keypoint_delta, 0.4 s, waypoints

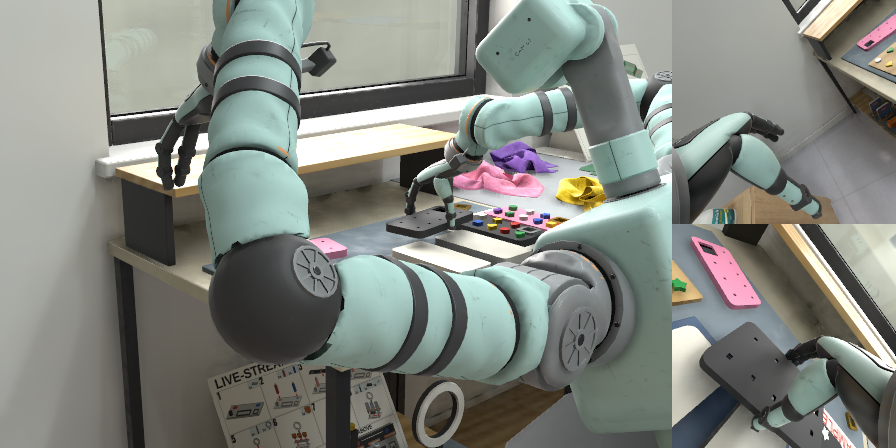R 162 415 1455, 0 100 0, -74 0 68, 73, tips 12 -3 105, 18 83 106, 3 84 105. L -129 211 862, 0 100 0, 77 0 -64, 81, tips 13 10 103, 18 -89 104, 3 -90 105. Base. Camera 479, 0 28 96, 100 0 0

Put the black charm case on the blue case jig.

R518499487502500530496501470t502517501i499488502m500495500 L500500500
